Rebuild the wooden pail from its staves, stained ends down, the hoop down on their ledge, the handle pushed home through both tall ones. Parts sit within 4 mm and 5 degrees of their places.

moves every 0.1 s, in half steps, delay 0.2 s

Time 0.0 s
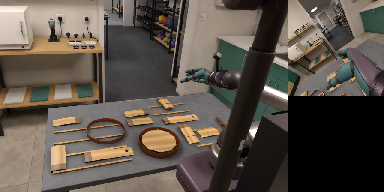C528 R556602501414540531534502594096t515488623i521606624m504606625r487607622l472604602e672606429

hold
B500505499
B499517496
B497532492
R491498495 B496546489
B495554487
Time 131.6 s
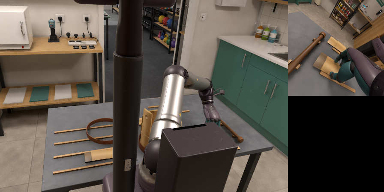C528 R602676502501600498530498405021t515521624i516572626m506543574r490540566l479539560e538589467

R499504498
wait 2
R501502496
R502502490i499501500
R504504483
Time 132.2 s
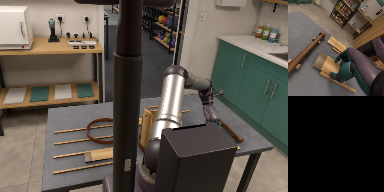C528 R602676502501600498530497405021t515521624i516572626m506543574r490540566l479539560e538589467

R506504477t500501500
R507504473
R507502471t500503500
R507502473
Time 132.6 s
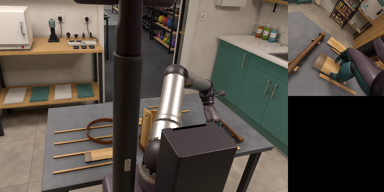C528 R603676499501600498530498405024t515519624i515573626m506543574r490540566l479539560e538588466

R505502479t500504500
hold
Rt500504500
hold
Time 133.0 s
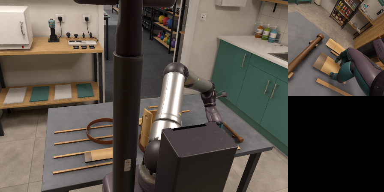C528 R604676496501600499530498405023t515520625i515573626m506543574r490540566l479539560e538586465

hold
Rt501503499
Ri500499499
R499492498500500498500
R499478498501500494500
R499464498505500487500t500491500i500510500
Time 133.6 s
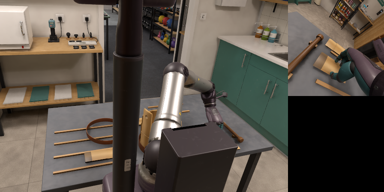C528 R604676496501600498530498405022t515522624i515573625m506543574r490540566l479539560e538586465

R495456497510498476500t500480501i500519501
R493456494513500466500
R489458495516500461500t500488500
R491470496514500462500
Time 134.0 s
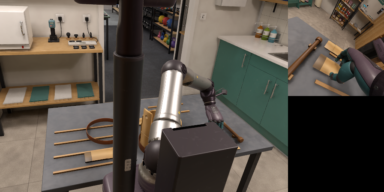C528 R604671496510600502531499405039t515510625i515586626m506543574r490540566l479539560e531580463

R493496496512500468500
R495514495508500475500
R497516497
R499510498
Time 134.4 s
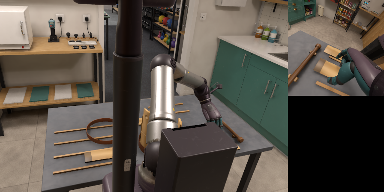C528 R604667496528596509531500405049t515503624i515591626m506543574r490540566l479539560e523577462

hold
hold
hold
R500520498502500500500
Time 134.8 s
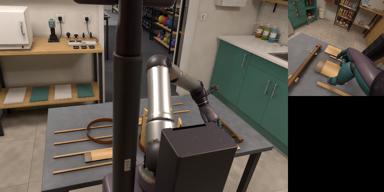C528 R604669496534594511530500405049t515503624i515591626m506543574r490540566l479539560e520578463

R500540498
R499552498
R499548498502500500500t500505500i500497500
R499534498
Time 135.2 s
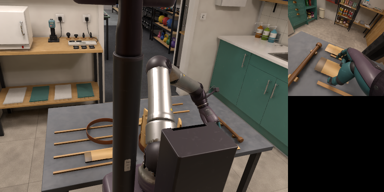C528 R604674496534593511530500405049t515503624i515591626m506543574r490540566l479539560e520581464

R499520498t500505500
Rt500504500i500497500
R500504498t500504500i500497500
Rt500504500i500497500
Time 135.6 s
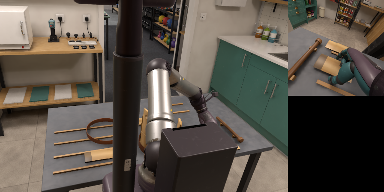C528 R604679496534593512530501405042t515508624i515588626m506543574r490540566l479539560e520583465

Rt500504500i500496500
Rt500504500
Ri500496500
Rt500503500i500496500
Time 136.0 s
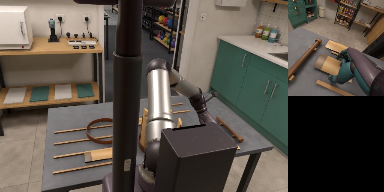C528 R604679496534593511530501405037t515513624i515587626m506543574r490540566l479539560e520584465

Rt500503500
Rt500499500i500499500
Rt500504500i500495500m500500499r500500499l500500499
Rt500509499i500490500m500500497r500500497l500500497
Rt501511499i501487500
Rm500500497r500500497l501500497
Rt501511498i501486499m500500497r500500497l501501498
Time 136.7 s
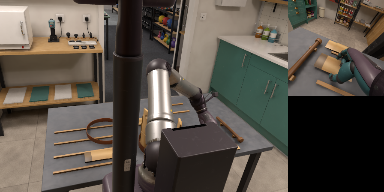C528 R604679496534593511530501405034t515515624i515585625m506543572r490540564l479539558e520584465

Rm500500497r500500497l501501498
Rm500500497r500500497l500500498
Rm500500497r500500497l500500498
hold
R498496500m500500497r500501497l500501498
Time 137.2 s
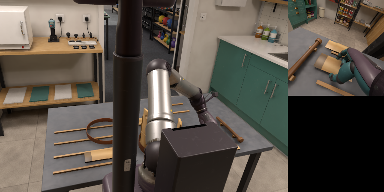C528 R604679496534593511530501405033t515516624i515584625m506543567r491540559l479540554e520584465

R498470500498496500500
R500438500492490498500
R500402500483482496500m500501498r499501499l500501499
R500382500474474495500
R500372500469468494500e477454469
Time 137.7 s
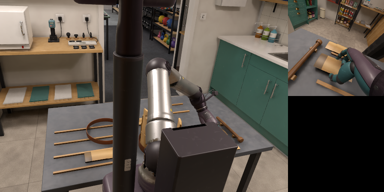C528 R604673496534594510534498406033t515515624i515584625m506543564r491541557l479541552e519580463

R500372500467466493500m500501500r500502499
R500372500465466493500
R498372500465466493500
R496374499465466493500
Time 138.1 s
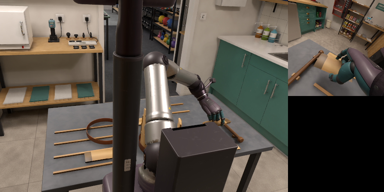C528 R604656496535594502547484413034t515515624i515584625m506545563r490542556l478542551e516574459

R494374499465466493500
R486376497465466493500
R476378496464466495500
R459384491464466495500
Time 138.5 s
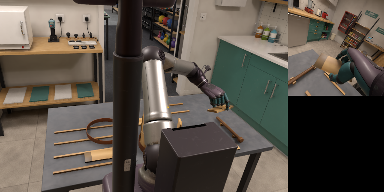C528 R603632496540591489563464432034t515515624i515584625m506545563r490543556l478542551e510566452

R443392488465466493500
R424406483465466493500e455448425
R408422480467464493500
R394442479467464493500
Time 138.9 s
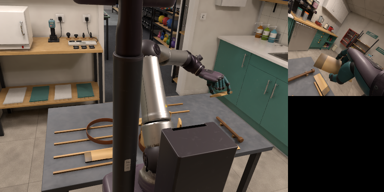C528 R598615495545587480573452451034t515515624i515584625m506545563r490543556l478542551e505560445

R386460477465466493500
R380476475464466495500
R377486473464466495500
R377494473464466495500
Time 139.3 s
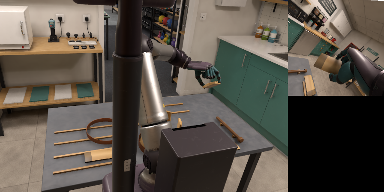C528 R579603491554580473578441480034t515515624i515584625m506545563r490543556l478542551e496551428

R375500472465466493500
R376502474464466495500
R375502474464466495500
R377502473464466495500
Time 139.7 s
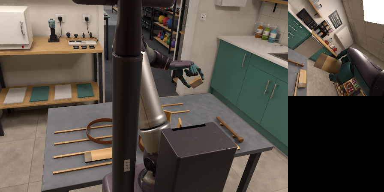C528 R559602486562572469577437508034t515515624i515584625m506545563r490543556l478542551e492547415

R377502471464466495500
R377504473466466495500
R377506473466466495500
R377512473466466495500
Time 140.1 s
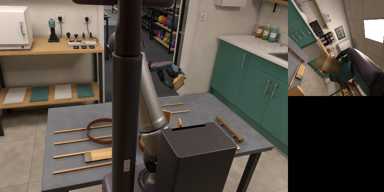C528 R539602482570564469571439536034t515515624i515584625m506545563r490543556l478542551e491544406

R379520471464466495500
R383534472464466495500
R389548474465466493500
R401566477464466495500
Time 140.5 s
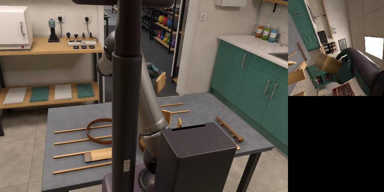C528 R518604478578555472560447560034t515515624i515584625m506545563r490543556l478542551e488544402

R415584478464466495500
R437602482464466495500
R456614487466466495500
R475620492466464495500
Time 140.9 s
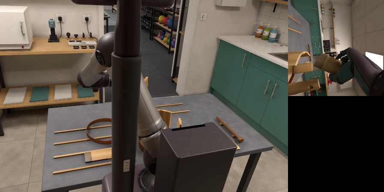C528 R502615475585547477544459580034t515515624i515584625m506545563r490543556l478542551e482547401

R489624493466464495500
R500626494466466497500
R503626495466466497500
R505624495466468497500e461538531
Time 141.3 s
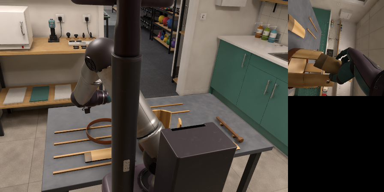C528 R498635474591540486525475594034t516515624i515584625m506545563r490543556l478542551e474553404

R507618496470470496500e460540533
R511600497476476498500
R513578497484482500500
R511548497490490499500
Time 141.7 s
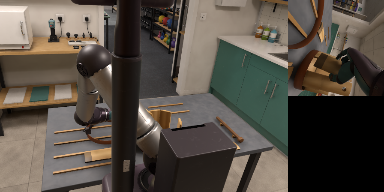C528 R498655474593536496508493599034t516515624i515584625m506545563r490543556l478542551e467559409

hold
R505508497498498501500
hold
hold
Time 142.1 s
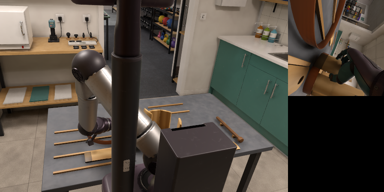C528 R499663474594535499502499600034t516515624i515584625m506545563r490543556l478542551e465562411

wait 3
R502498500
Rt500512499
hold
hold
R504498499
